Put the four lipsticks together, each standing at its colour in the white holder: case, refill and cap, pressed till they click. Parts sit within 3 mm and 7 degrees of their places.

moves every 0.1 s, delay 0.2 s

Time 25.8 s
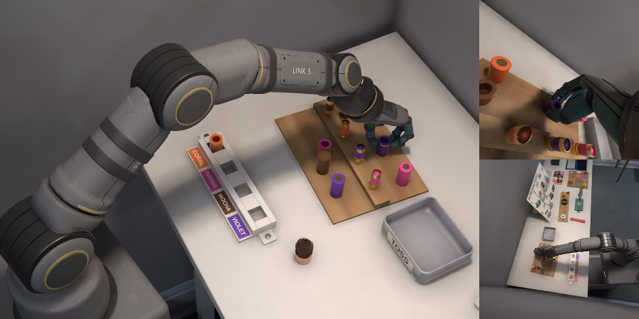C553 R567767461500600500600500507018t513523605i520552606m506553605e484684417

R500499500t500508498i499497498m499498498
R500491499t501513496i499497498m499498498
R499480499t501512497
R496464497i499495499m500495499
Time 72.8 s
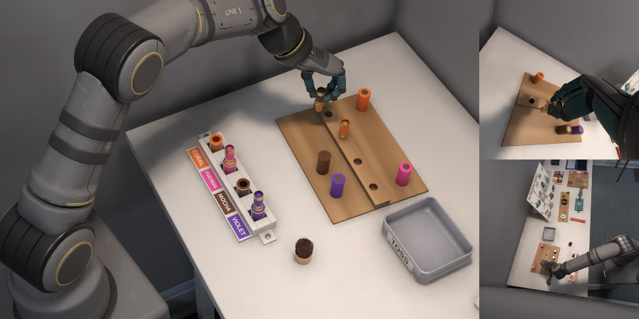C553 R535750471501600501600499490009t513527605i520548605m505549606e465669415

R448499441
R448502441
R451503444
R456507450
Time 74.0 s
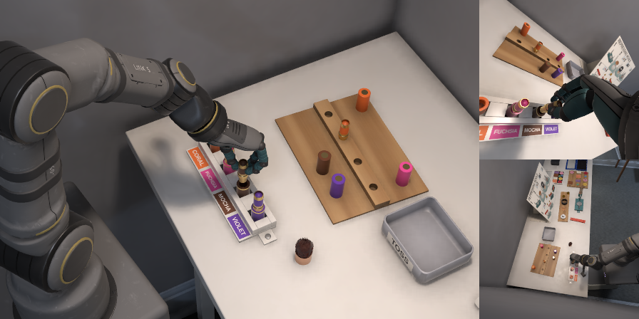C553 R506754438500600500599500490008t513528605i520548605m505549606e446655389

R501502501495500499500
R502503502492500498500
R501504503492500497500
R501505502
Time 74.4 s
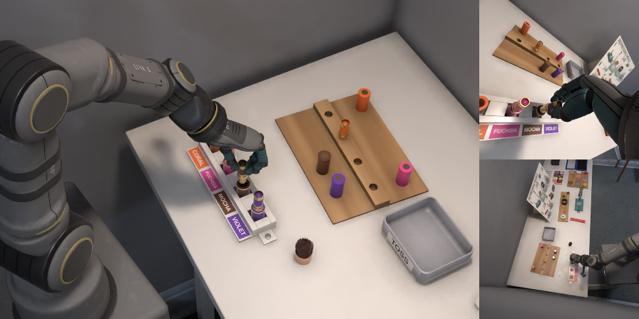C553 R506754438501600497599499490008t513527605i520548605m506548606e447656390

R501505501
R501506500
R501508500
R501510499
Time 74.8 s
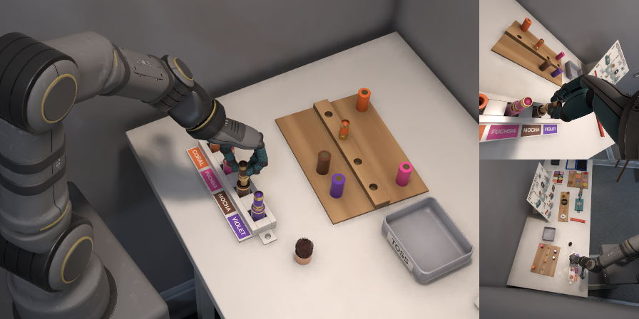C553 R506756438503600493599496490008t513527605i520548605m506548606e448656393

R500510499
R501509500
hold
R501503500
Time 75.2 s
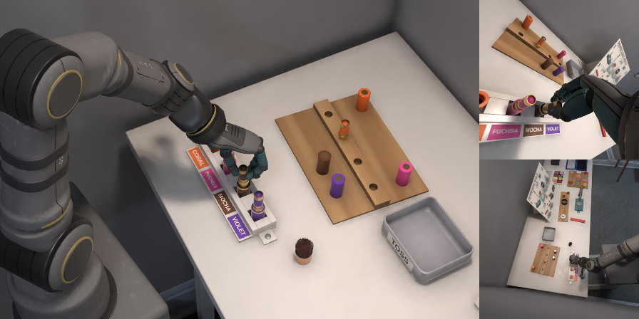C553 R506759438503600492599496490008t513527605i520548605m506548606e449657395

hold
hold
Rt500509497i500497499m499494497
R500499500t500503499i500499500m500498499
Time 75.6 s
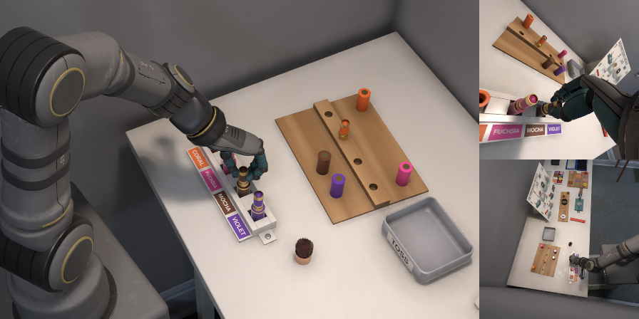C553 R506759438503600493599496490008t513527605i520548605m506548605e449657396

Rt500499500i500501500m500501500
R500498500t500499500i500502500m500501500
R501494500t500498500i500502500m500502500
R501489499t500498500i500503500m500502500
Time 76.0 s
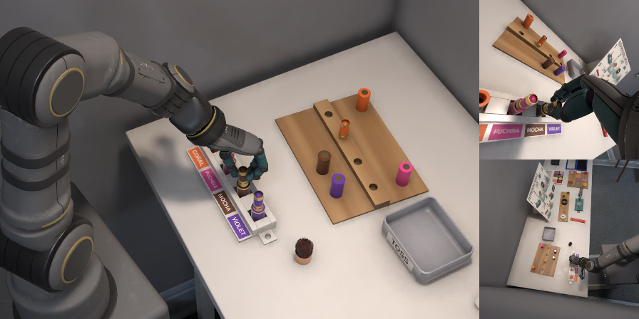C553 R506759438503600492599496490012t513525605i520549605m506550606e449657395

R501483499t500495500i500506500m500507500
R501480499t500505500i500497500m499496500
R501481500501500501500t500507500i500495500m499494500
R501485499502500501500i500495500m499494500
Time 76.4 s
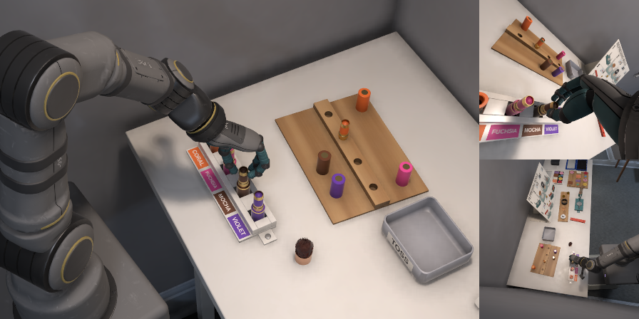C553 R506755438503600493599496490018t513523605i520553605m506554606e448656393

R501489499504500502500t500507500i499494500m500493500
R501493499505500502500t500506500i500494500m500494500
R501497499505500502500t500506500
R501501499505500502500t500503499i500497499m500497499
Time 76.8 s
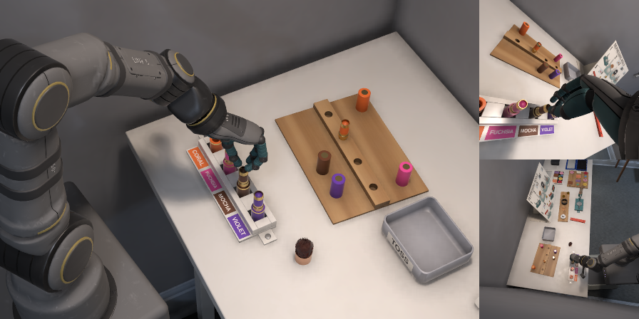C553 R506751438501600496599498490000t513533605i520545606m505544606e446655389

R501504499t500508498i499496499m500496498
R501507499t500510496i498495498m499495497
R501508499t500509497
R501509499t500503499i499498499m500498499
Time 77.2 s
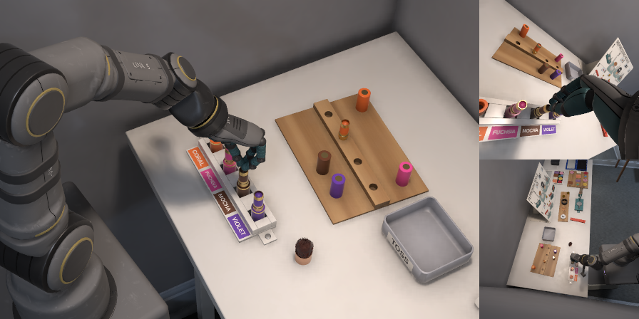C553 R506752438500600500599500490000t513536605i520542606m506542605e446655388

R501511499t500503499i500498499m500498499
R500511500
R500511500
R501513499t501508497i499496499m500496498
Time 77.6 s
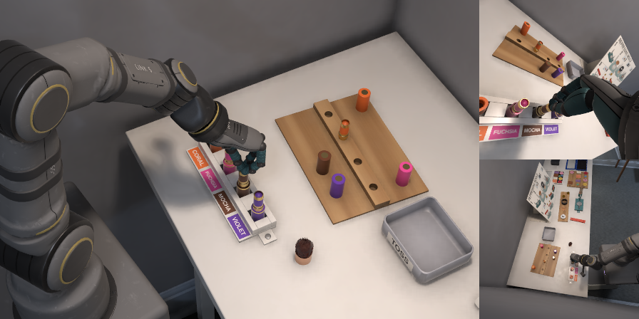C553 R506754438500600500599500490000t513536604i520542605m505542605e447655389

R501513499t501511496i498494498m500495497
R501514500t501509497i498495498m500494498
Rt501506498i498496498m499496498
Rm499496499
